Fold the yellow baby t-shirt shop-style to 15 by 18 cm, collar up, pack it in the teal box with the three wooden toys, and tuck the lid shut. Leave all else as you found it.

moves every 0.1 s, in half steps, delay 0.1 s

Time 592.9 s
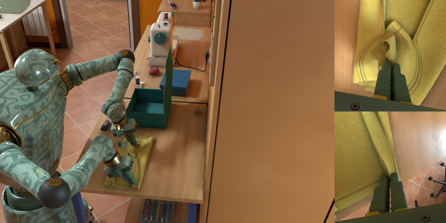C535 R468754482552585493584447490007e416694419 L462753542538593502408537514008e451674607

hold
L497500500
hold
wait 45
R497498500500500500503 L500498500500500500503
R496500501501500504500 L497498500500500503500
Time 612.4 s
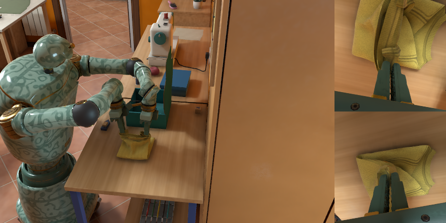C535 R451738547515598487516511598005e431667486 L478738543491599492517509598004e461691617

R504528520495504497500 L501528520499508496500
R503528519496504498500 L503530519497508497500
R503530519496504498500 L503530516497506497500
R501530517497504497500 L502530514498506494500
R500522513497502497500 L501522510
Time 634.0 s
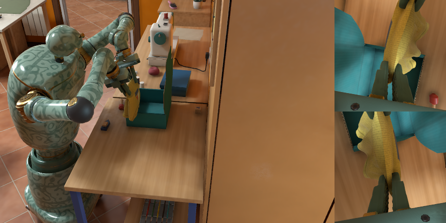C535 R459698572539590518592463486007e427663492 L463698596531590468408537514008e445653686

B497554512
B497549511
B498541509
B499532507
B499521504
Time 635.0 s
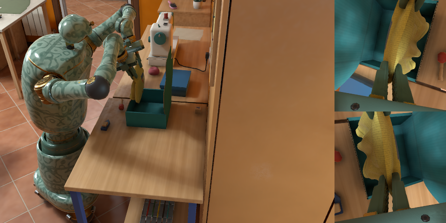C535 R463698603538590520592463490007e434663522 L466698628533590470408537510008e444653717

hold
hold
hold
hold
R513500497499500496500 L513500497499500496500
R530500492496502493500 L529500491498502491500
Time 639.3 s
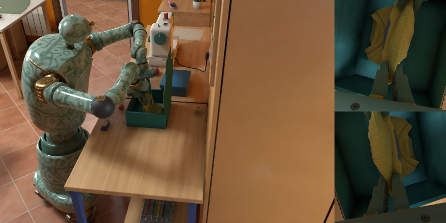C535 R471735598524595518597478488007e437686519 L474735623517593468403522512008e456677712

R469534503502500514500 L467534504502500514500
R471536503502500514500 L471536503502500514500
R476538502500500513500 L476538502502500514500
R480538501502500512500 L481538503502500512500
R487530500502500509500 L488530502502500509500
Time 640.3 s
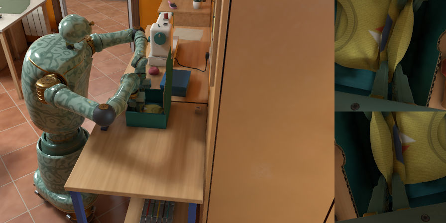C535 R462749600508598520599494487007e437694519 L465749624501596471401505512008e457684711

hold
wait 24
R500502500500500503500 L500502500500500503500
R500506500500500506500 L500504500501500504500
R501508502498500507500 L501508502502500506500
R503508500498500507500 L503508500501500507500
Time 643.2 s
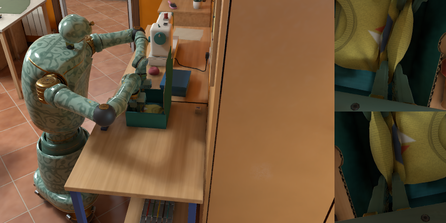C535 R462750600505598519599497487007e438694520 L466750624499596471401503513008e457685711

R503508500499500508500 L503508500501500507500
R503508500499500508500 L506508500501500507500
R506506500498500507500 L507506499502500509500
R507504502500500506500 L507506499501500507500
R508504501501500507500 L507504499501500507500
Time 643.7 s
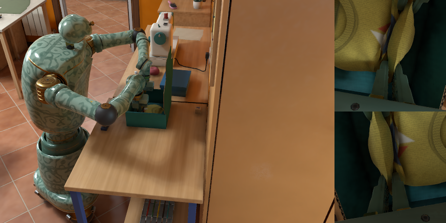C535 R464752600498598519599504487007e439695522 L467752624492596472401495513008e458686709

R508504501501500507500 L508504501
R508504501500500506500 L508504501501500504500
R508504501500500503500 L508502501501500504500
R510502499500500503500 L510502499501500504500
R509502498501500504500 L510502499
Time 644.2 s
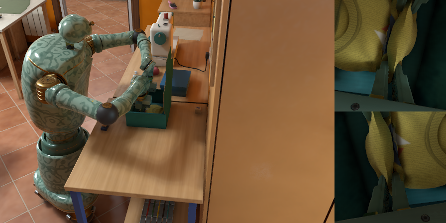C535 R467753600494598519599509487007e440696524 L470753624487595473401491513008e459687708

R507500499 L508502501
R506500500 L507502502501500502500
L503500500
L502500499
R500500500
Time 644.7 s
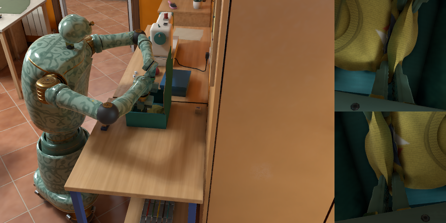C535 R468753600493598519599510487007e440696524 L471753624486595474401489513008e459688707

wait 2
R503500500 L503500500
R506500500 L504500499
R507500499 L507500499
R509500498 L510500499
R510500499 L510500499
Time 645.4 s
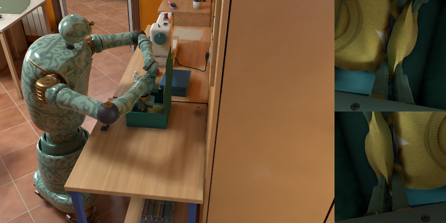C535 R469753599493598519599510487007e440696525 L473753624486595474401489513008e459688707

R510500499 L510500499
R507500499 L507500499
R504500499 L504500499
hold
hold
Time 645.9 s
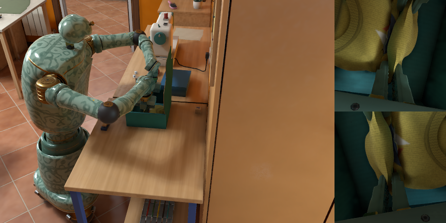C535 R471753599493598519599510487007e441695526 L475753624486595474401489513008e459688706

hold
R500498500 L500498500499498498500
R497494500499500496500 L497494500498498494500
R494490500499500490500 L494490500498500491500
R490488501500500487500 L492488499498500488500
R490490501498500486500 L490492501500500487500
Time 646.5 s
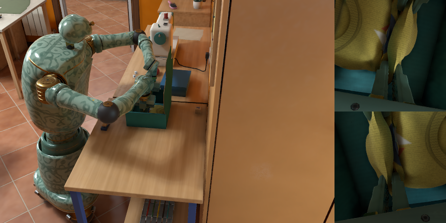C535 R471752599497598519599505487007e440694524 L474751624491596472401494513008e459687708

R488494502498500486500 L488494502500500484500
R488498502498500486500 L487496503500500484500
R487498500498500486500 L487496503498500486500
R490498501499500490500 L490498501497500490500
R493498501499500493515 L492500499499500493514
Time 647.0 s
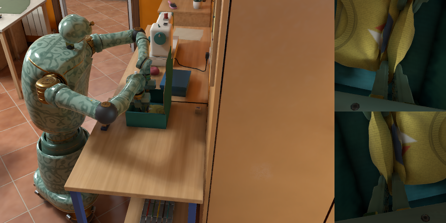C535 R468750600511598517599492487007e439693522 L471750624504596471401508513008e457685711

R494498502 L493500501
R496498501500500500503 L496500501500500500508
R496502501500500503500 L496500501500500503500
R493504501500500506500 L494502500501500504500
R488504502501500507500 L490504501501500507500e500494500
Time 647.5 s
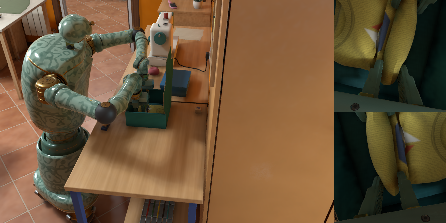C535 R467751600511598517599491487023e439693522 L470750624505595471401509512024e457685711

R486504502501500510500 L486506502501500510500
R483504501500500513500 L483504501500500513500
R481504503503500516503 L481504503502500514503
R481502503503500519500 L481502503503500519500
R480502501503500519500 L481502503504502520500
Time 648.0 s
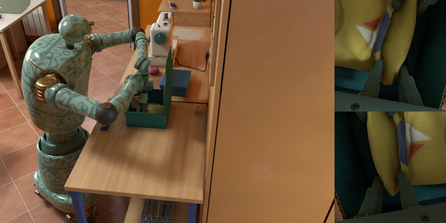C535 R463752600500598519599503487027e439695522 L466752625495596472401498512027e458685710

R484502500503500516497 L486502502501500517497
R490500501502500512500 L487500500500500513500
R494498502501500507500
hold
hold
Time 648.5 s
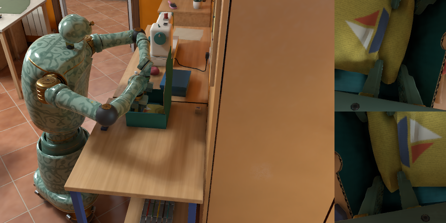C535 R460752601489597520598514487024e439696523 L463752625483595473402486513024e458686709

R499500498
R499500498500500500503
hold
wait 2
R500494500500500497500 L500494500
R501486502 L500488500499500498500
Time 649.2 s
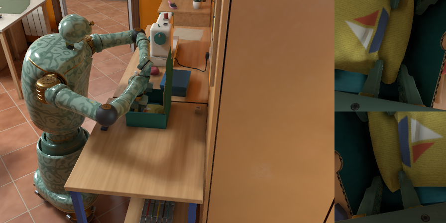C535 R460752601489597520598514487027e439696522 L463752625483595473402486513024e458686709

R500480500499500496500 L500480500499500496500
R500478500499500496473 L501476502500500494490
R499476496496500495500 L501476504503500495490
R499478493495500497500 L501480507506500495493
R498492494496500498500 L498492507506500495493
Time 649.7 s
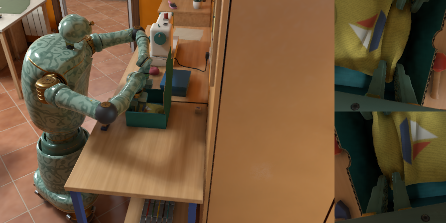C535 R460747600493598518599510487004e439692522 L464747626487596474401490513008e457682710

R495506497 L495504504
R495510497499500498500 L496510501503502500500
R496508498 L497510503
R497506500
hold
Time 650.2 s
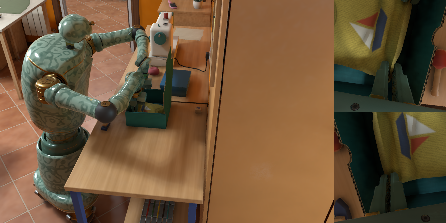C535 R460748599494598517599509487003e439693522 L463748627488597477401491513008e458682709

hold
hold
R500500500 L500500500
R500504500 L499504498
R499508498 L497508500
R497508500 L498510501
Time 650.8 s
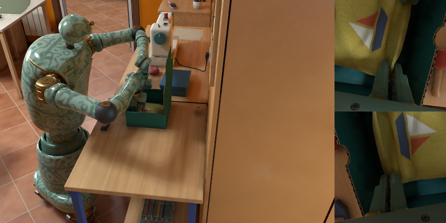C535 R460749599494598517599509487003e439693522 L463749627488597477401491513008e458683709

R497510500 L498510501
R498510501 L498510501
R500510500 L498510501
R500510500 L498510501
R499510498 L500510500
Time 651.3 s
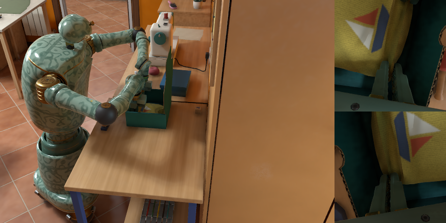C535 R459752599494598517599509487003e439695522 L463752627488597477401491513008e458685709

R499510498 L500510500
R498508501 L499508498
R498506501 L497506500
R499504498 L498504501
R499502498
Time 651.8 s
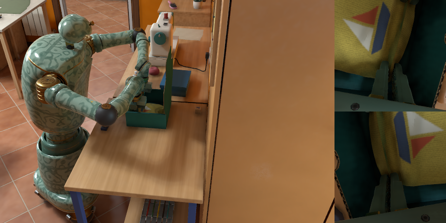C535 R459754599494598517599509487003e439696522 L463754627488597477401491513008e458686709

hold
hold
R502500499500500500520 L502500499500498500516
L504500499
R502500499
R500496500 L500496500
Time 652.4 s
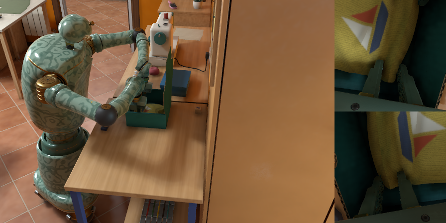C535 R460755599494598517599509487023e439696522 L463754627488597477401491512024e458686709

R500490500 L499490498
R501482502 L500482500
R503474500 L500474500
R503468500500498500503 L503468500499500498503
R502464499 L503466500
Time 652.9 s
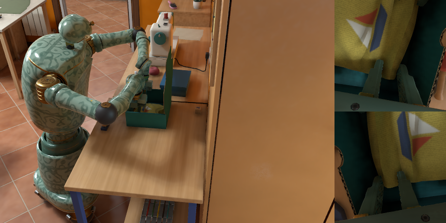C535 R461749599494598517599509488026e439693522 L464749627489597477401491512024e458683709

R500466500499500498500 L502464499
R503466500 L502464499502500499500
R501466502 L503466500500502497500
R500472500499500498500 L502474499
R500482500 L500484500
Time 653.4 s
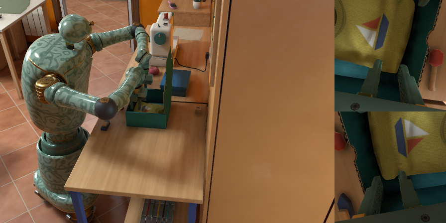C535 R461740599495599516599507487026e439687522 L465741626490597477401493513027e457678710

L500490500
hold
hold
hold
R499480498500500497500 L498500501502500499500
R498460494502500496506e495486491 L500500500503500497504
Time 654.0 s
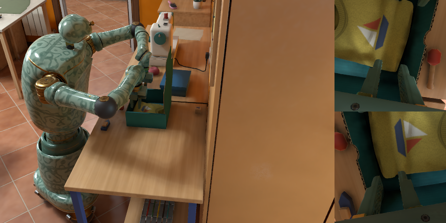C535 R461739599495599516599507487026e439686522 L465739626490597477401493513027e457677710

R490450482499500496500 L500500494502500496500
R481450469496500495506 L502504490503500495506
R458466463493500498500 L502504490506500495500
R437486459488500502504 L501504489506500498500
R425498461487500503500 L501506486506500498500
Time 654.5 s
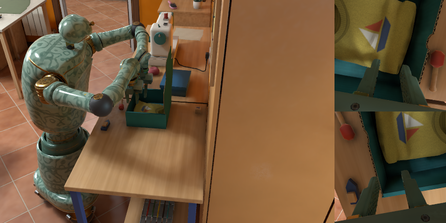C535 R455728592498599513599503487040e434680516 L466740625494598481401496513033e458676705

R423502466485500505506 L504508486506500498500
R422504470484498506500 L503510482509500498500
R423510474483498504505 L503512479510500497503
R424522478480500504500 L502514475512500492500
R429534482477500504500 L502516472512500492500
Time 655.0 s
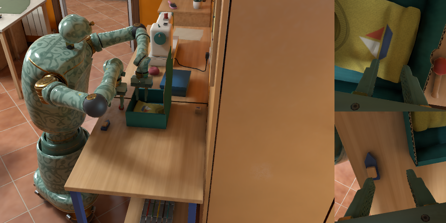C535 R434730584495600499599504487051e432678513 L467743620496599488401497513036e461675695

R447552487477500504500 L501524470513500494500
R468564493479500503500 L501530473515500495500
R485554497484500503500 L500524479510500497500
R493536498491500502500 L501514489504500499500
R497518500
